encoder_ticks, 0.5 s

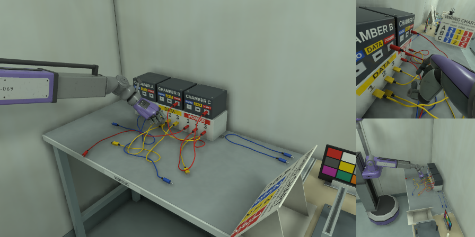R joints -9 72 187 -47 -57 122, 796 9 839, 45 6 -89, 13 -99 0, 6, tips 18 30 104, 18 66 105, 6 36 87, -9 31 78, -18 32 70. Torso joints 714. Base. Camera 71 -849 1423, 62 63 -46, 70 -71 -2
1941,2872,187,1518,1400,3436,6,18,30,104,18,66,105,6,36,87,-9,31,78,-18,32,70,714,0,0,2048

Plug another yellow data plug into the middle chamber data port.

1929,2874,174,1554,1349,3407,1,18,34,102,19,61,103,6,35,85,-9,31,76,-17,32,69,714,0,0,2048
